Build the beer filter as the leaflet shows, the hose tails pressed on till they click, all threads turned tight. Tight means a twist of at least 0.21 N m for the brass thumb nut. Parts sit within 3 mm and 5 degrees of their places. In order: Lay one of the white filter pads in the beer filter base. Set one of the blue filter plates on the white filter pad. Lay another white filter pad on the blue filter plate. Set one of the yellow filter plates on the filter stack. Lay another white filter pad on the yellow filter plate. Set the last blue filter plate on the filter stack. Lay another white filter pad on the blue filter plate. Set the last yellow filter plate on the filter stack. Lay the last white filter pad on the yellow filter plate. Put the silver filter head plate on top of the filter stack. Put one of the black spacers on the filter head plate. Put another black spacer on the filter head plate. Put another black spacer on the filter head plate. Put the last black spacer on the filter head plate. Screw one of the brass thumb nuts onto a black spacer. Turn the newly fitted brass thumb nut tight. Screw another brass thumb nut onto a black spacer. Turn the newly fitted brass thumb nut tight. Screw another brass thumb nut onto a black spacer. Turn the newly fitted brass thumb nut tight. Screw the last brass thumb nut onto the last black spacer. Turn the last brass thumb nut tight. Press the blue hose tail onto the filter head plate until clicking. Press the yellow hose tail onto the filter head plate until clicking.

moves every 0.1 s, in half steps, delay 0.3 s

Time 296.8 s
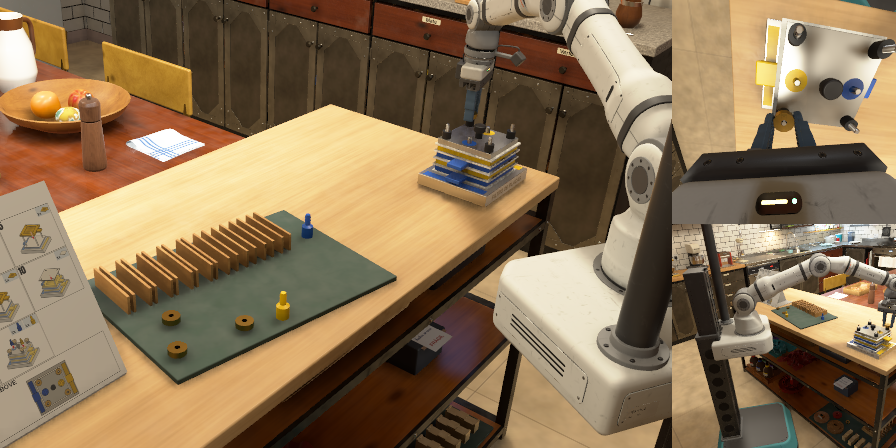C528 R585665681499600498460498409027e605577595

R501486498
R499468497500500500507
R494450494500498500500
R485444483498492499500
R464448460498482496500
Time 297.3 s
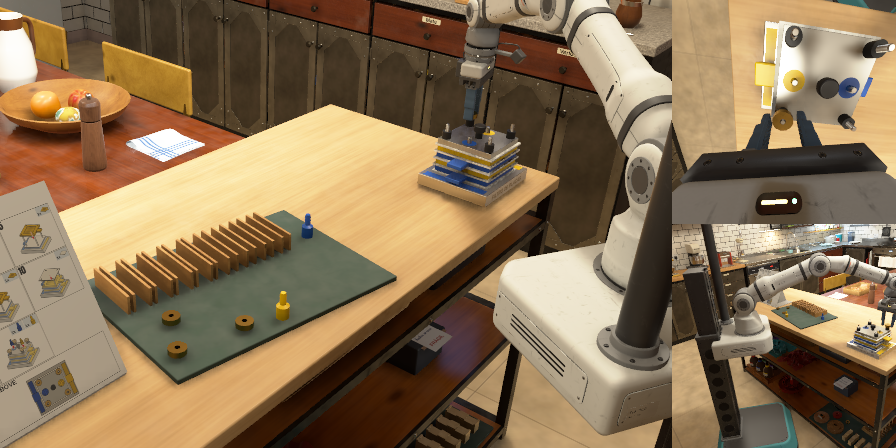C528 R585663681500600497458497409036e605577595

R441460436497472493500
R426474419495466492500
R423486413494462494500
R424498411493462493500
R422500410493464493500
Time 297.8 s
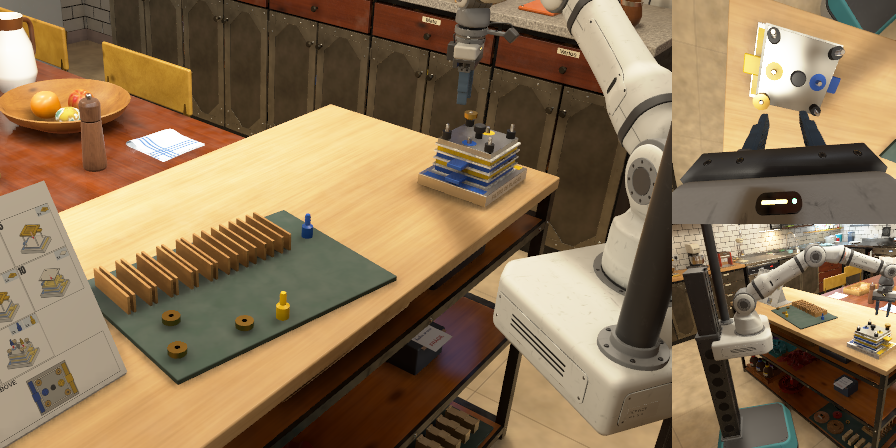C528 R576651672503600496471497404043e601566589

R422504410494464494500
R424504411495464497500
R426506408495464497500
R426508408495464497500
R427508406494462498500
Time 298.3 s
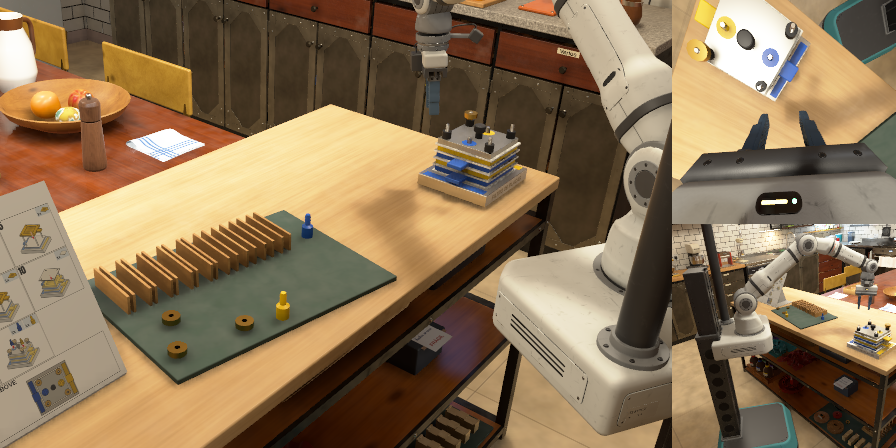C528 R557651649511599493503493400043e590555577

R429510407494464498500
R430512405494464498500
R430514405496464500500
R433514405497464501500
R434514403496466502500
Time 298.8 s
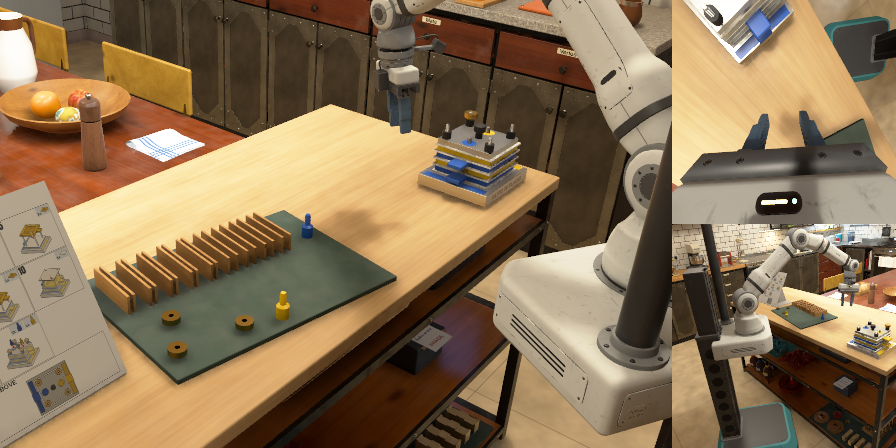C528 R538653626515599493534488407043e580549566

R434516403496466502500
R434518403496464502500
R436518403496464502500
R437520401496466502500
R439522402497466505500
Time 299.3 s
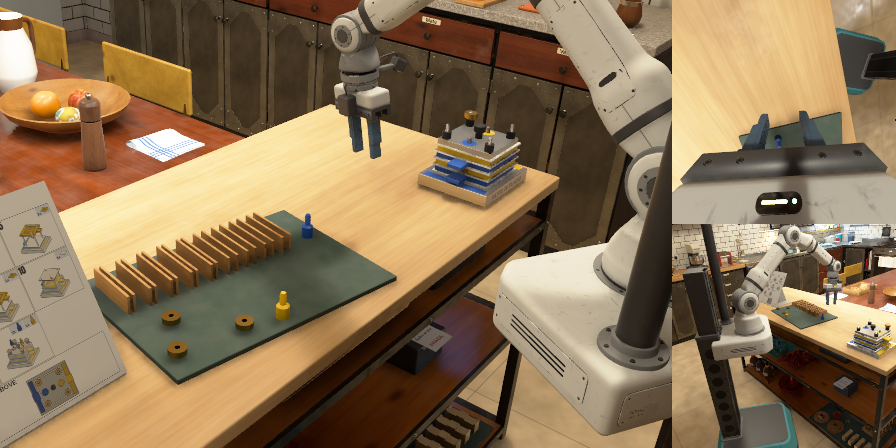C528 R521657602516599495561486422043e571546554

R440522400497466505500
R441522399497466505500
R441524399498466506500
R443528400498466506500
R444528398498468506500
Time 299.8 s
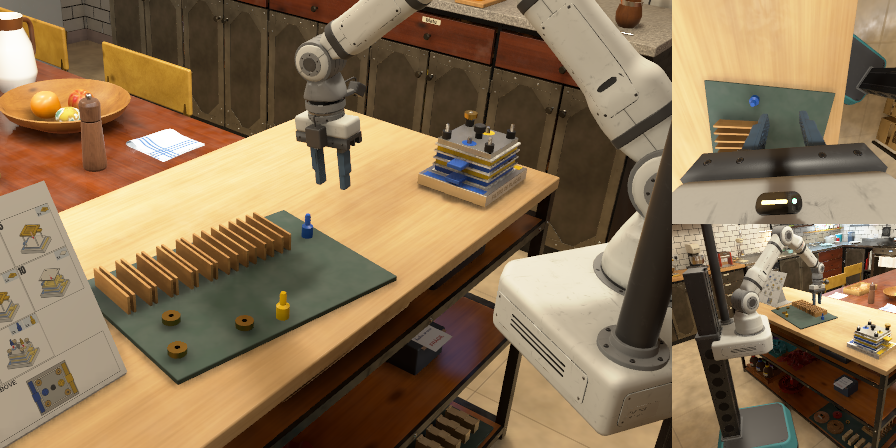C528 R506662577515599498582487445043e562546542

R444528398498468506500
R444528398497468508500
R447530397497468508500
R450532397497468508500
R450534397499468509500
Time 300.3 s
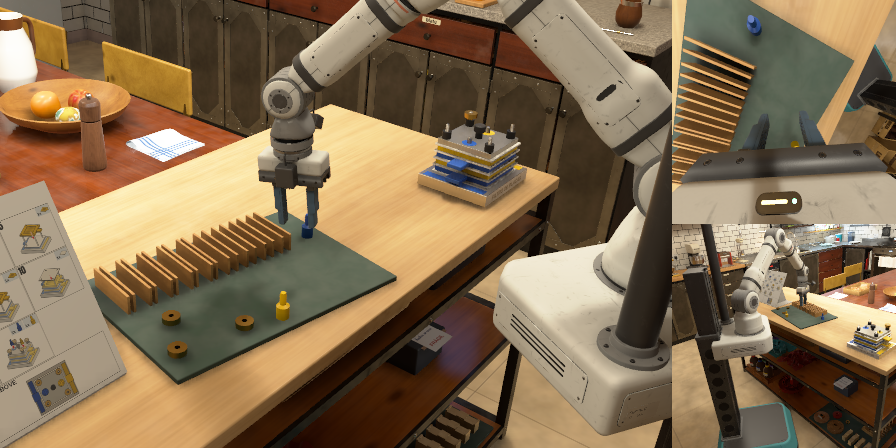C528 R491669551510599500595491471043e554548530

R452534396499470509500
R460536399497470508500
R466534405497472508500
R478530427497478505500
R488520452498486503500
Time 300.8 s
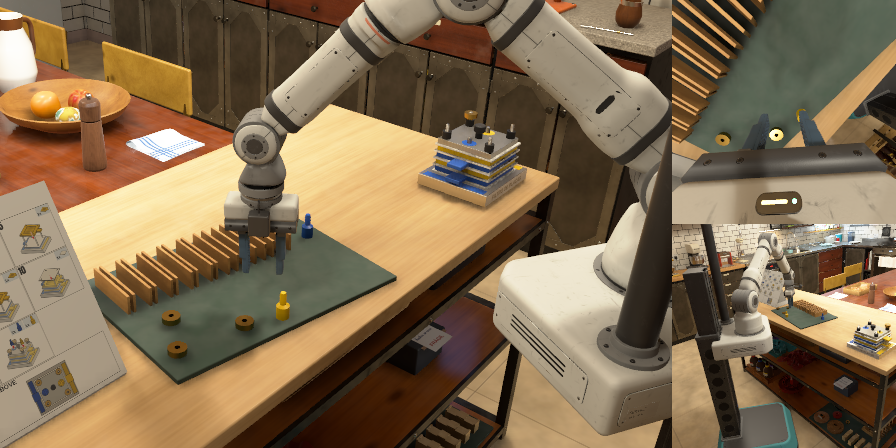C528 R479677525503600501600497498043e546554516

R495510478
hold
hold
hold
hold
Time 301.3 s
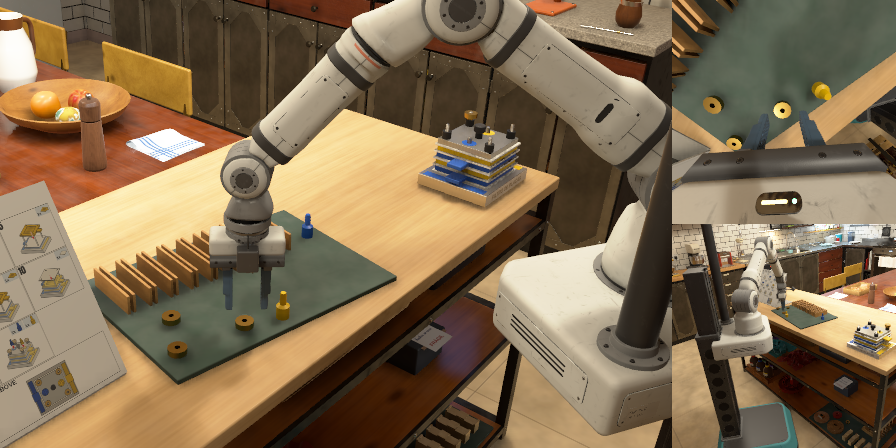C528 R475683511500600500599500513043e542558508

hold
hold
R501500503
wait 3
R498504499500496500500
R498510499500492500500
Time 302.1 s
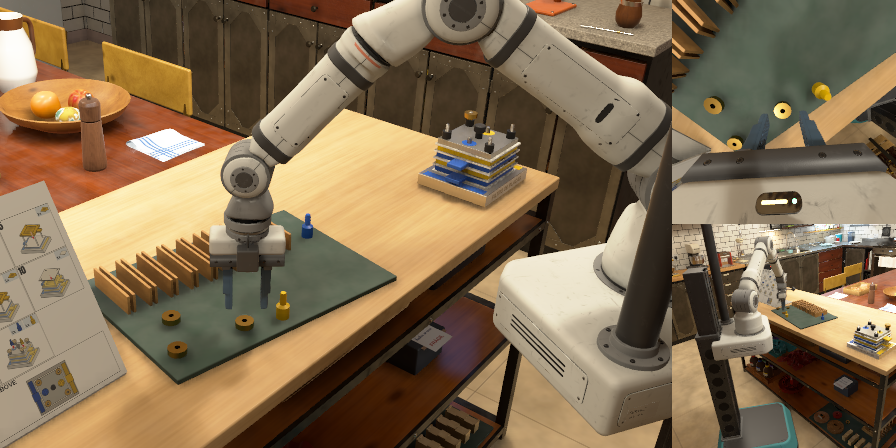C528 R475683512500600500599500512043e542558509

R498518499500484500500
R499524497500478500500
R499528497501476498500
R498530499503480499500
R498528499502488501500
R500526500499494502500
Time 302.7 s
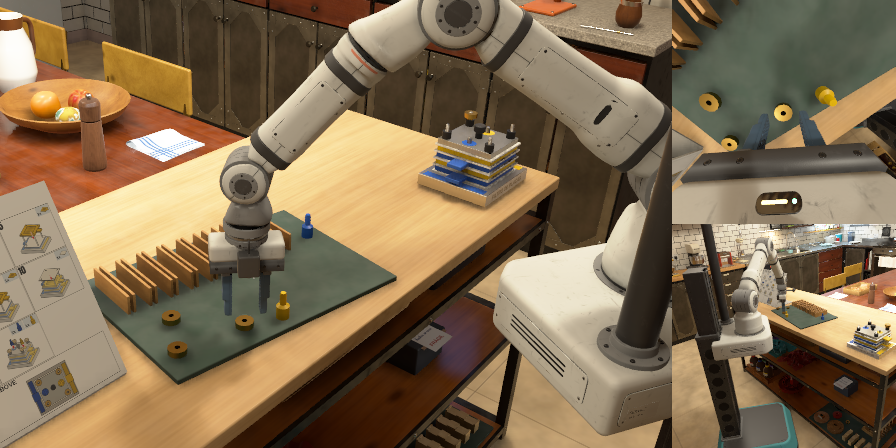C528 R475686511500600500598500522043e540560508

R500514500
R499506502500500500500
hold
R500500500500500500460
R500500500500500500460
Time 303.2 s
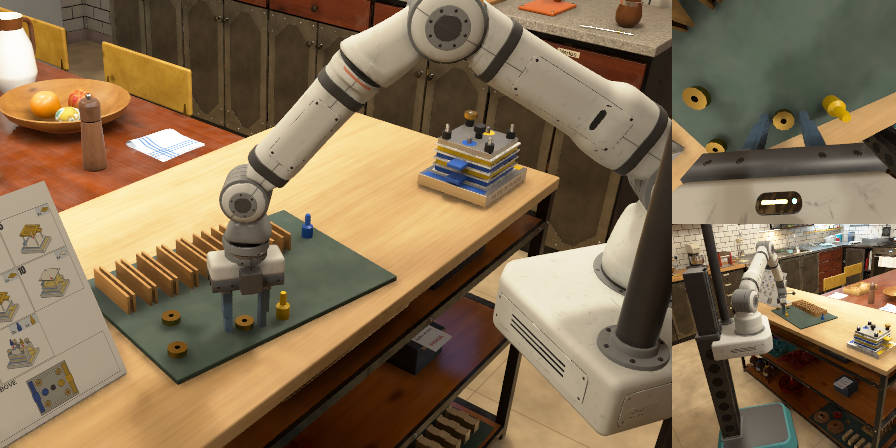C528 R474692511500600500595500532043e538565508

R500500500500500500460
R501500498500500500467
hold
hold
hold
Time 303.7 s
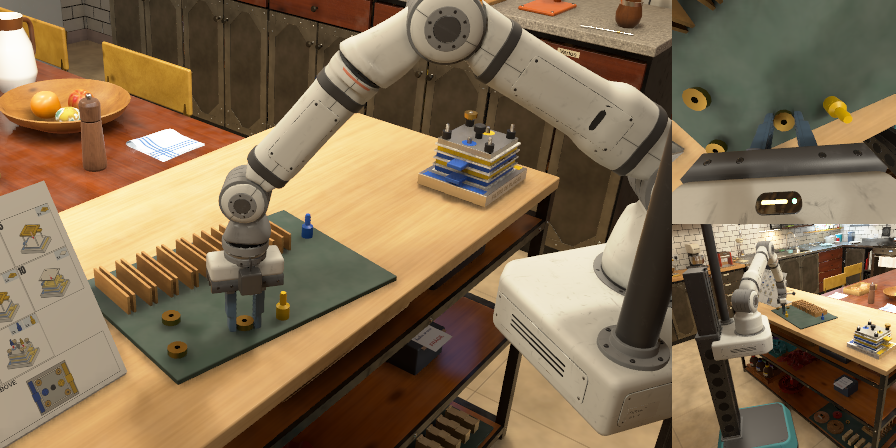C528 R474693511500600500595500532029e538565508

hold
R500484500
R502466504500498500500
R510444514500490500500
R521432527503478499500
R532432542504468498500
R542440553505462496500
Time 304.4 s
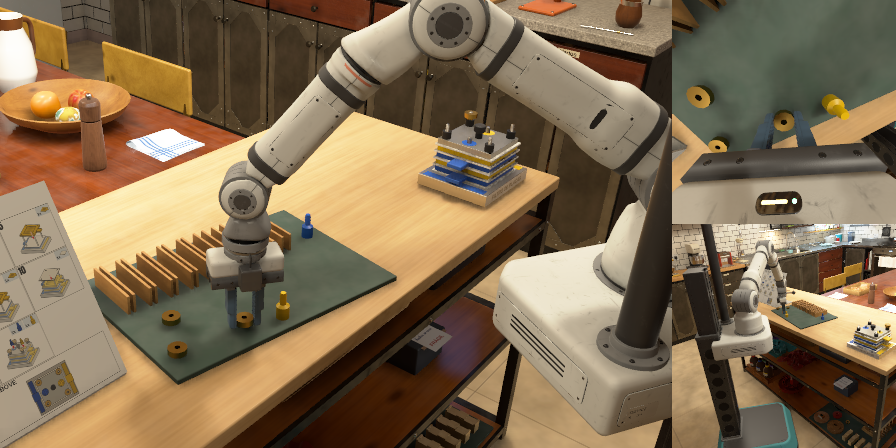C528 R474690511500600500595500532028e539563508

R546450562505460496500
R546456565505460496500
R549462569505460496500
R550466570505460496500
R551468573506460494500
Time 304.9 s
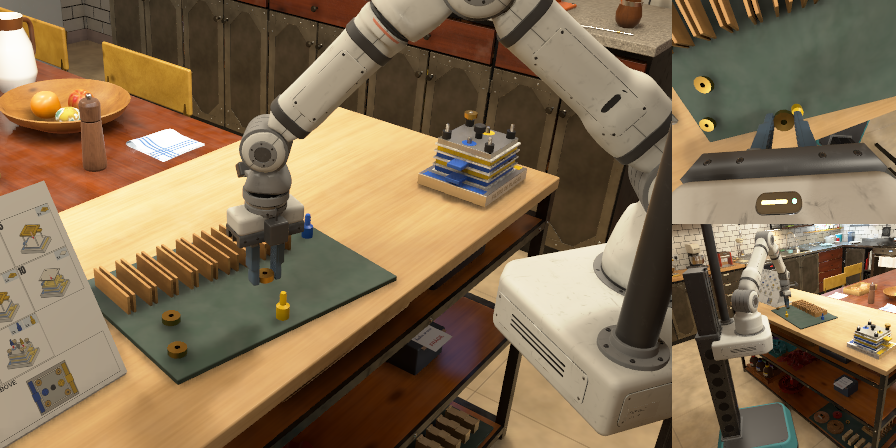C528 R481676520501600502585498553028e548550513

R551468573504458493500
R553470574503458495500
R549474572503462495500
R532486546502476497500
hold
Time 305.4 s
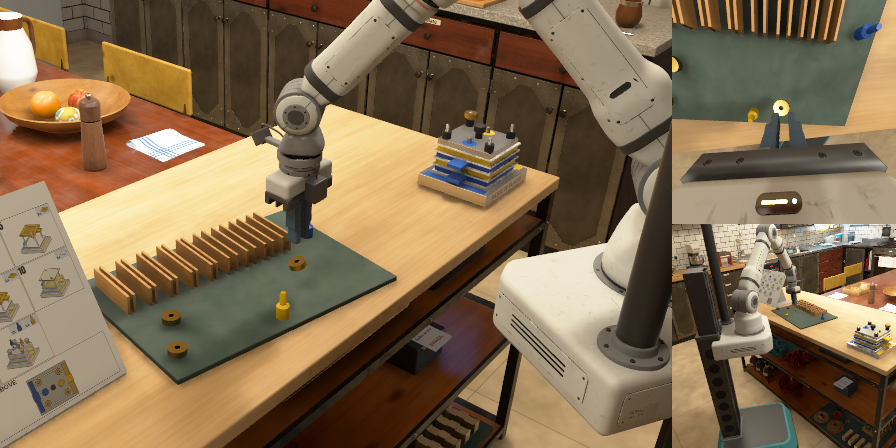C528 R493667538502600507561493579012e558541520

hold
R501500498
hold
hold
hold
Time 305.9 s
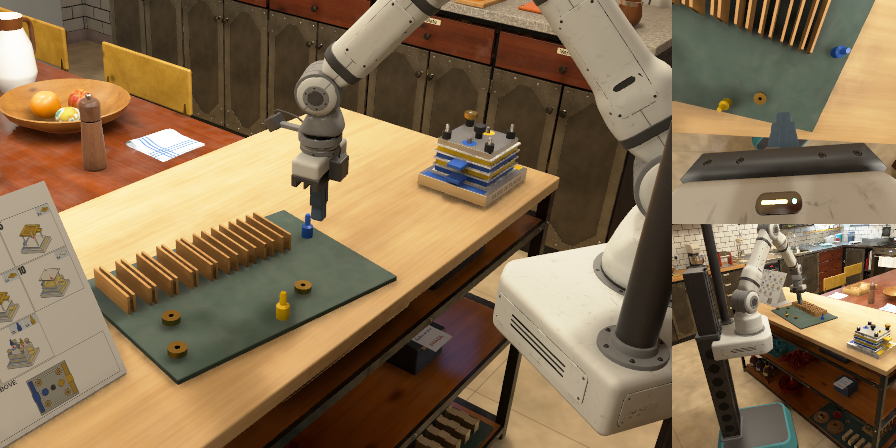C528 R501663549503600508541491591000e563538524

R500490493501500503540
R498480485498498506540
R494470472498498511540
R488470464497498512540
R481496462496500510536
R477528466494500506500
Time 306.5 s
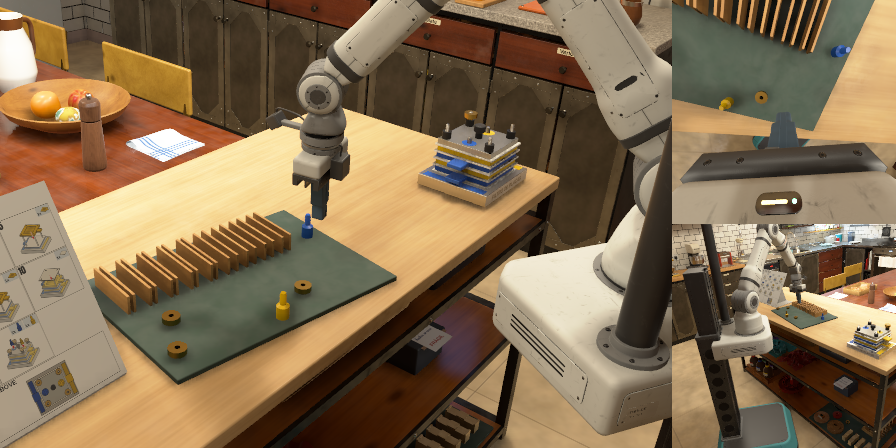C528 R501661548502600508541492591000e565536523

R478566474493502500500
R482586484492502497500
R491594492493504496500
R498588499494504494500
R502566501496504495500
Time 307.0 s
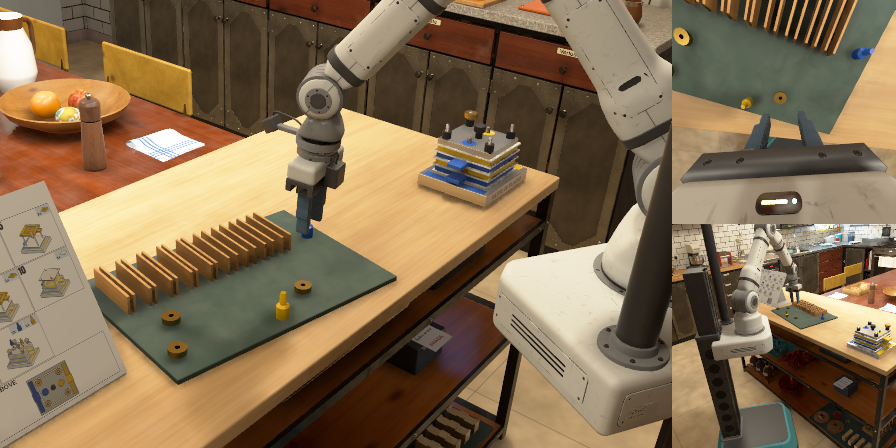C528 R497663540495600504542498591043e563537521

R504542500498504496500
R503518499
hold
hold
hold
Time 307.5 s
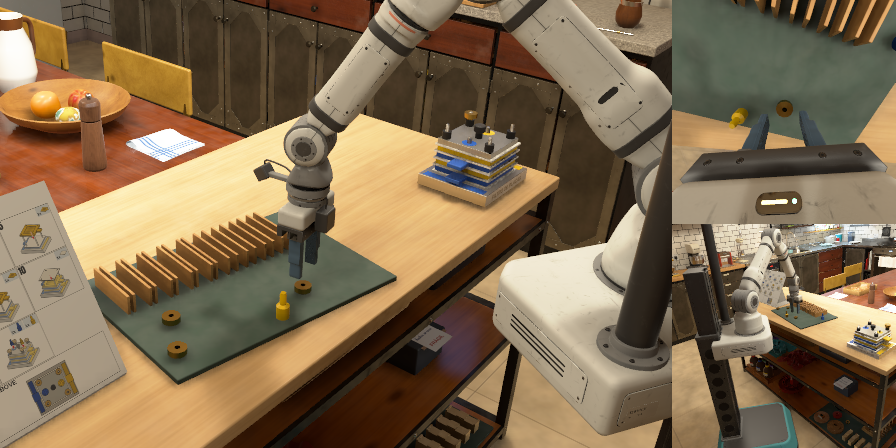C528 R496682539500600500545500590043e552549524

R500508500500498500500
R499518502500496500500
R499534502500494500500
R499540502500492500500
R500538500
R500526500
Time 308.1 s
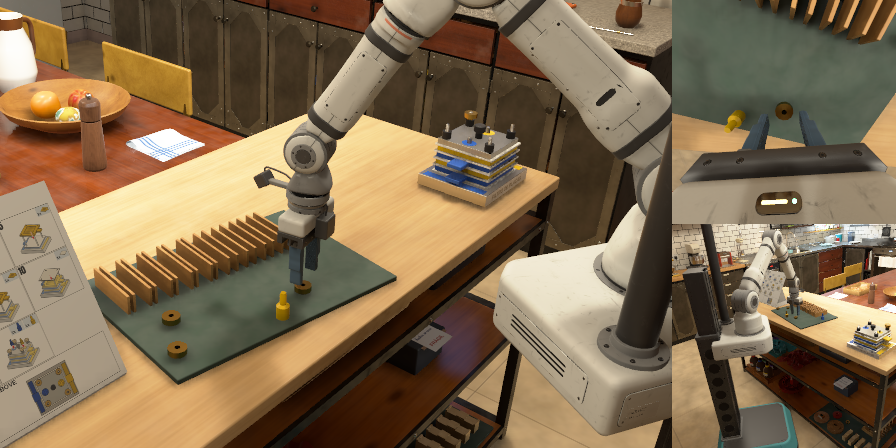C528 R496686539500600500543500590043e550550524

hold
R500504500
R500500500
R500500500500500500460
R500498500500500500460
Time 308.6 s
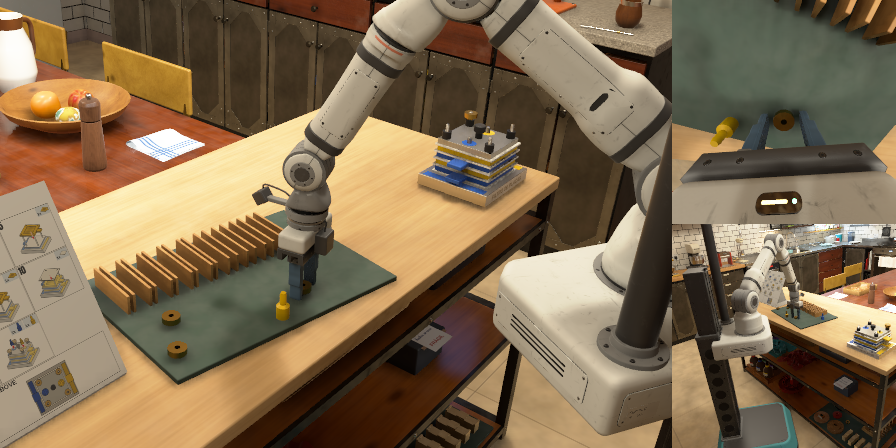C528 R496692539500600500541500591043e547555525

R500498500500500500460
R500500500500500500463
hold
hold
hold
hold
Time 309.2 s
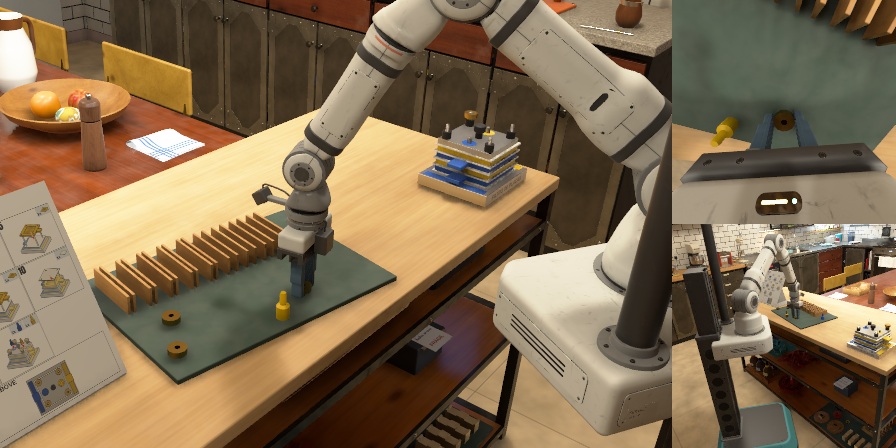C528 R496692539500600500541500591029e547555525

R500486500
R502468501500498500500
R509442515502488501500
R517426532503478499500
R527422555503470499500
R536430570504464498500
R543440582504460498500
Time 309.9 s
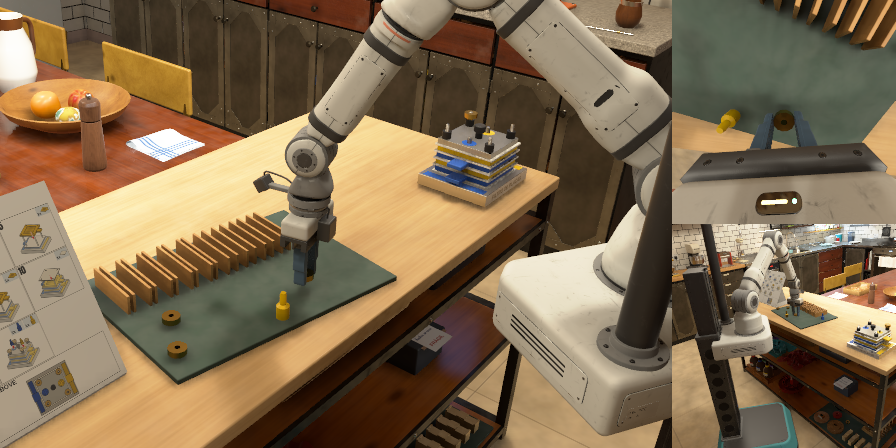C528 R497685541499600501536500593029e550551525

R547444587504460498500
R554450587503462495500
R556454588503462495500
R558458587500462496500
R560460588499464497500
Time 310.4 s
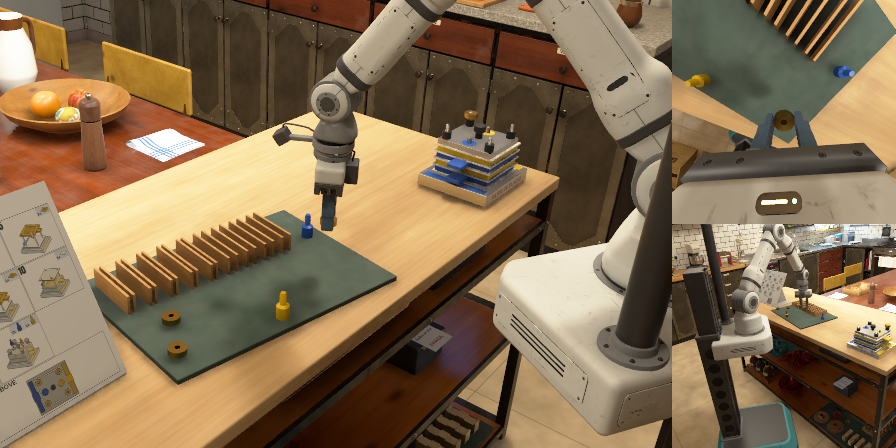C528 R507668560500600503504497600029e563540531

R563462587499464497500
R565464584499464497500
R568468583499466497500
R569470585497468498500
R572474584497468498500
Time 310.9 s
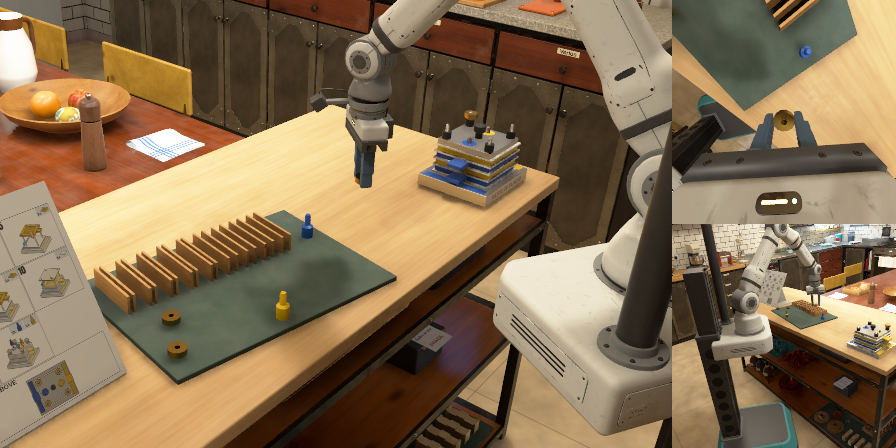C528 R522658582502600503472498596029e575535539

R573476582498468499500
R574480581499468502500
R577482580499468502500
R580486579498468499500
R581488578500468500500
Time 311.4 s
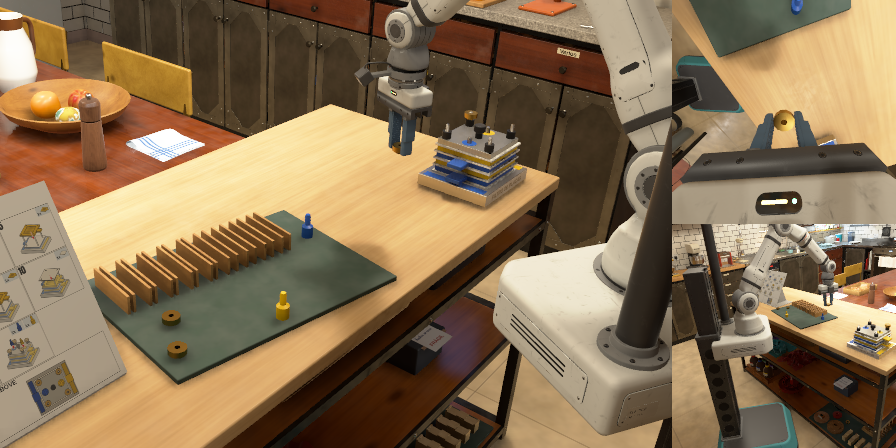C528 R540651603502600500446501584029e586533547

R582492576500468500500
R585494575502468501500
R587498572500468500500
R588500570500470500500
R589506569501470498500
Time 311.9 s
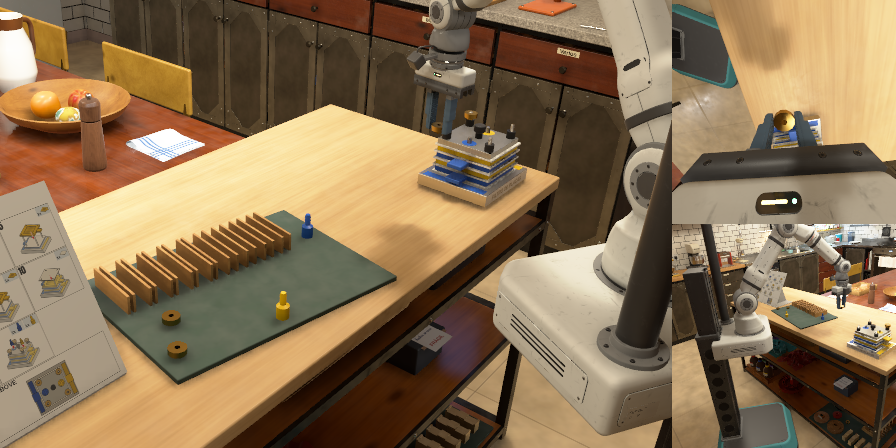C528 R560648623500600499425501566029e595533556

R588510566503472499500
R579524558500476500500
R565536546498480499500
R539540527
R516534512
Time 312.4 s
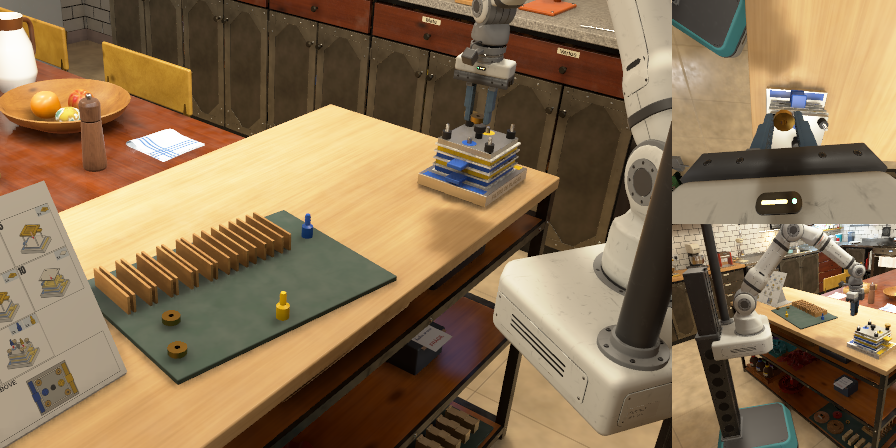C528 R582650640500600500411500545029e605537565

R503518502
hold
R500500500500498500500
hold
hold
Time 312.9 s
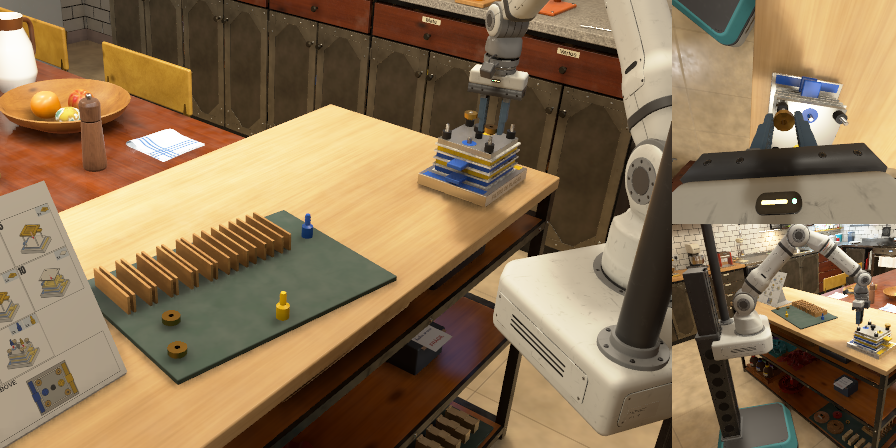C528 R589658645501600499408501539029e608543573

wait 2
R501502498
R502504497499500502500
R502508497
R504508498499500502500
R501510498
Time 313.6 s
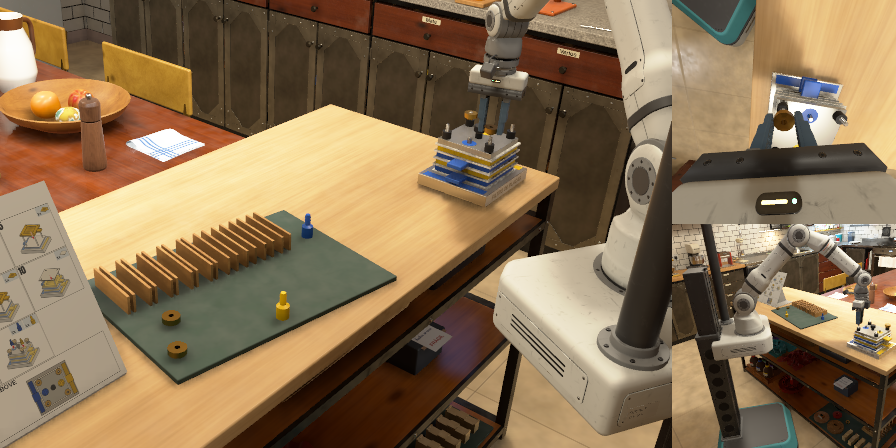C528 R589658645501600499407501538029e608543573

R501510498
R500510500
R500510500
R500508500
R500508500
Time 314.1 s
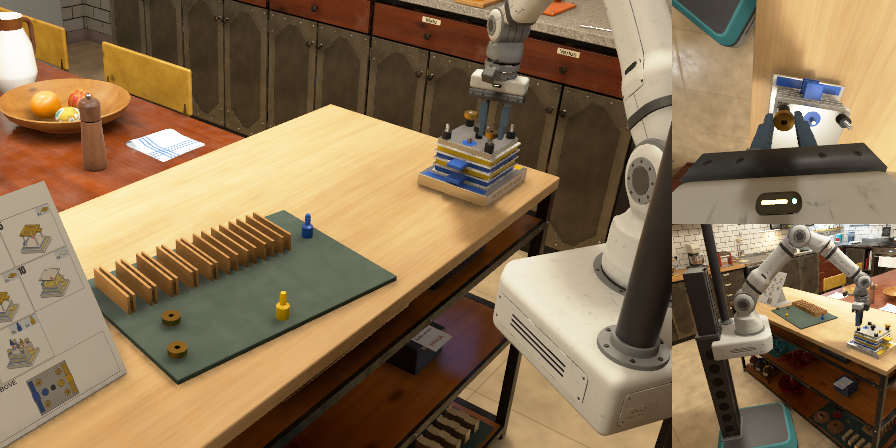C528 R590660644500600498407500538029e608544574

R500506500
R501504498
hold
hold
R501504498500546500500
